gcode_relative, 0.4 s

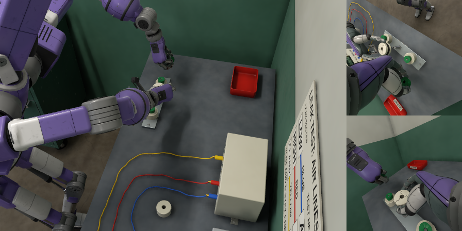R 470 307 900, -25 71 -65, 94 34 0, 43, tips 15 17 124, 24 75 125, 6 76 125, -10 41 58. L 503 458 927, 56 45 -70, 8 80 59, 21, tips 15 -28 124, 24 -64 125, 6 -64 125, -10 -43 56. Base. Camera 590 -684 1937, -4 64 -77, 100 7 0

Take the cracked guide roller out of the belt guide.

T1 G91 G1 X60.5 Y-66.2 Z3.1 A-0.2 B0.2 C-7.6 S28.8
T1 M100 (ring) 0.0 0.8 -1.5
T2 G91 G1 X0.0 Y0.0 Z0.0 A0.0 B0.0 C0.0 S6.2
